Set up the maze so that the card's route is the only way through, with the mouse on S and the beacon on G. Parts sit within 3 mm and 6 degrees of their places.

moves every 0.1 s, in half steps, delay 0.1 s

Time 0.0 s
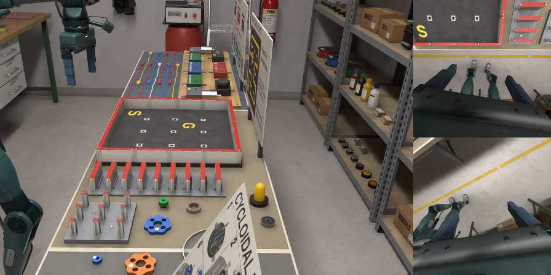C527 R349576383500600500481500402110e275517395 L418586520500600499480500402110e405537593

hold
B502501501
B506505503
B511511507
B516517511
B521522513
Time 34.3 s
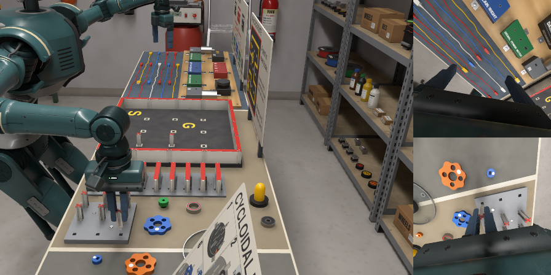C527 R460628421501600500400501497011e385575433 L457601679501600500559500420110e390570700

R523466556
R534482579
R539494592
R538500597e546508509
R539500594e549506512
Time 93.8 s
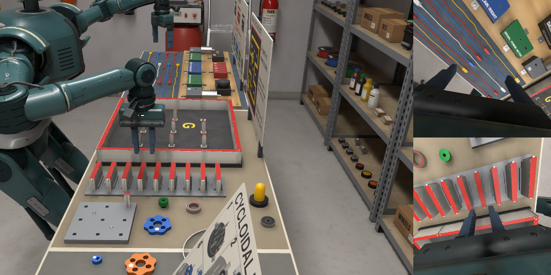C527 R464625478501600500400501497029e399577436 L457601679501600500559499420110e390571701

R487500396
R487502402
R487506409
R491510429
R494514451
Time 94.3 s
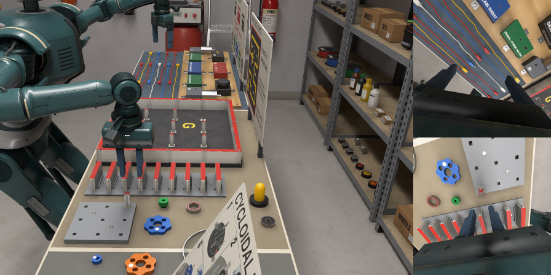C527 R460626451500600500400500497029e386575433 L457601679501600500559499420110e390571701

R497514474
R498512488
R499508498
hold
R500500500
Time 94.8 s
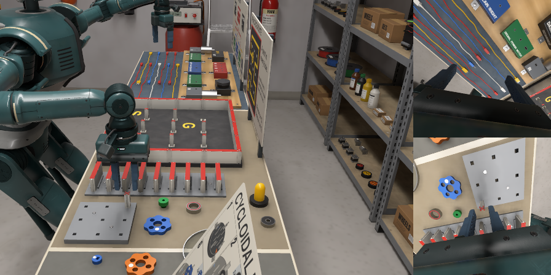C527 R459629446500600500400500497029e385575433 L457601679501600500559500420110e390571701

hold
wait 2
R500510500
R500522500
R500530500
R503532501
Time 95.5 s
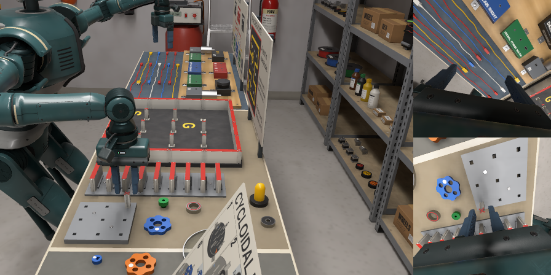C527 R459633446500600500400500497029e385575433 L457601679501600500559500420110e390571700

R500526500
R500520500
R500510500
hold
R500500500
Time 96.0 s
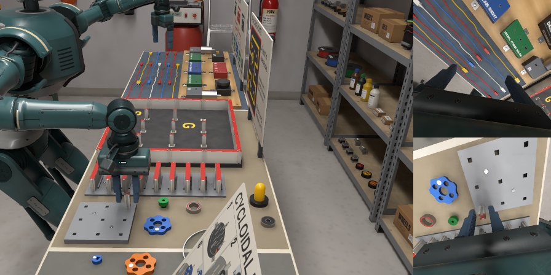C527 R459638446500600500400500497029e385576433 L457601679501600500559500420110e390571700

R500500500500500500471
hold
hold
hold
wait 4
R500494500
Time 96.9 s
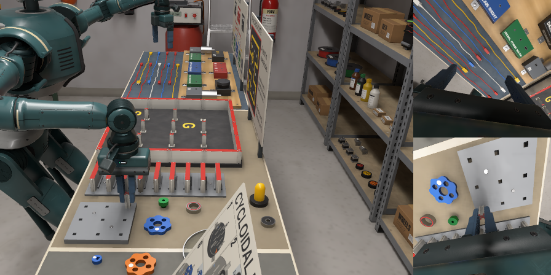C527 R459638446500600500400500497012e385576433 L457601679501600500559500420110e390571700

R500482500
R500462500
R500440500
R503436514
R511448534
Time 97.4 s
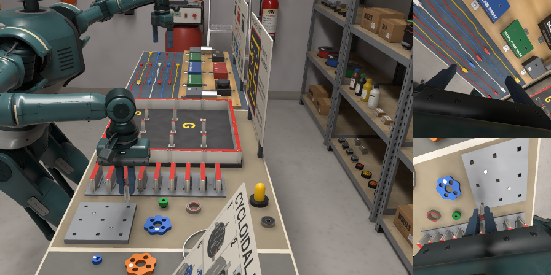C527 R459628446500600500400500497011e385575433 L457601679501600500559500420110e390571700

R520466561
R529484583e552502508 Le499500498
R531496595e562502513
R532500597e568502517
R530502598
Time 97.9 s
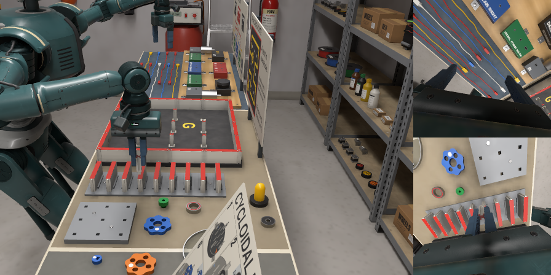C527 R466621467500600499400500497011e400576436 L457601679500600500559500420110e390571701

R533500599
R532500597
R532500597
R532500597
R533500601
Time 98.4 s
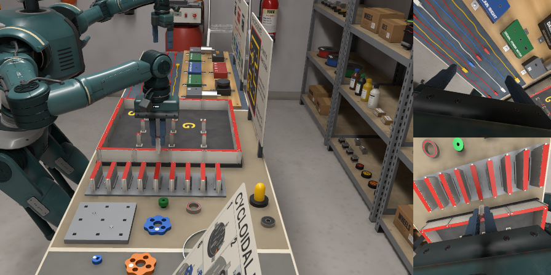C527 R475621494500600499400500497011e421577446 L457601679501600500559500420110e390571701

R533500601
R531500600e569498564
R532500597e564494568
R532500597e558492570
R532500597e554496576
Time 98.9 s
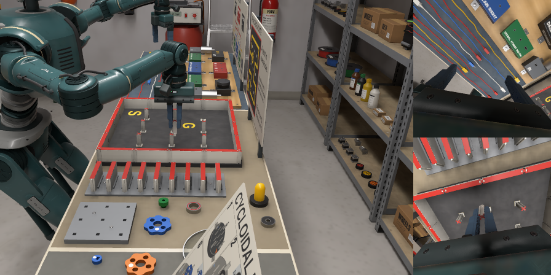C527 R484621521500600499400500497011e439577464 L457601679500600500559500420110e390571701

R532500597
R532500597
R532500597
R533500599
R533500599
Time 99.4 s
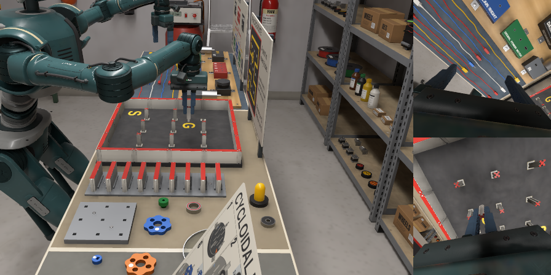C527 R493621548500600500400500497011e451576489 L457601679501600500559500420110e390571700

R533502599
R532504597
R530516585
R523534566
R515544539
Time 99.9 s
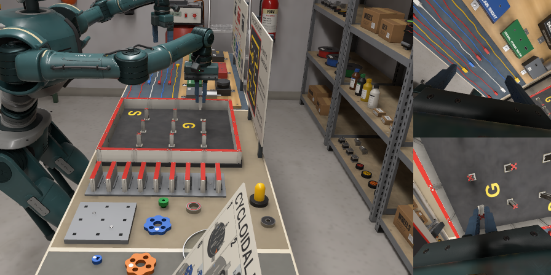C527 R501624574500600499400500497011e454576517 L457601679501600500559500420110e390571700

R507542514
R503532501
R500518500
R500508500
hold
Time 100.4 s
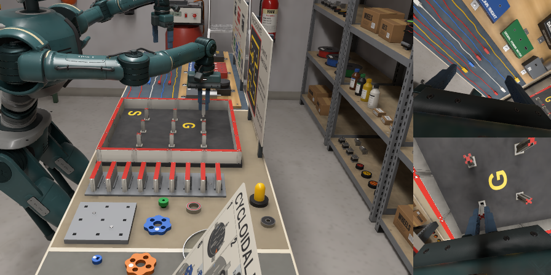C527 R502632577501600500400501497011e454579519 L457601679501600500559500420110e390571700

hold
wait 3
R500502500
R500508500
R500512500
R500510500
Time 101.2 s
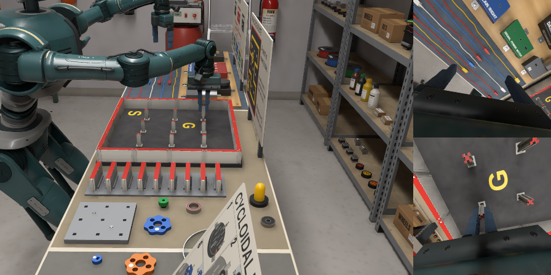C527 R502634577500600500400500497011e454580519 L457601679500600500559500420110e390571700

R500510500
R500510500
R500510500
R500510500
R500508500
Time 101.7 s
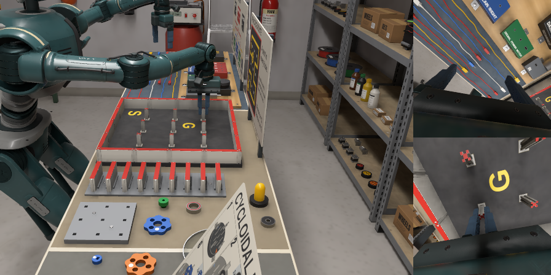C527 R502637577501600500400501497011e454581519 L457601679501600500559500420110e390571700

R500508500
R500506500
R500504500
hold
hold
R500500500
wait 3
R500500500500500500518
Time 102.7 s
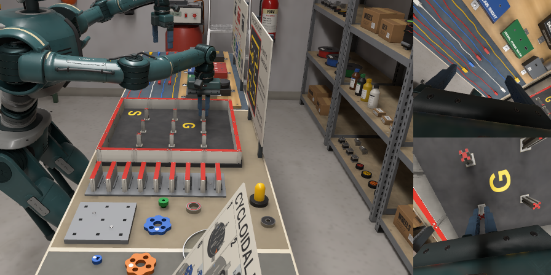C527 R502638577500600500400500497011e453582519 L457601679500600500559500420110e390571700

hold
hold
hold
R500494500
R500474500
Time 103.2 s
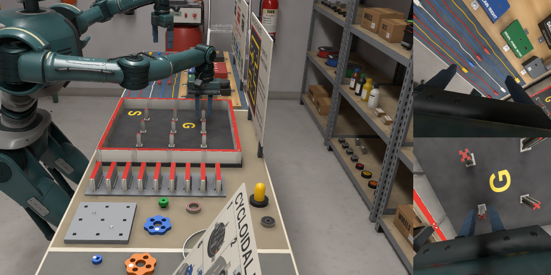C527 R502638577500600500400500497029e453582519 L457601679501600500559500420110e390571700

R499456496
R493448488
R486452469
R475470439
R462488414
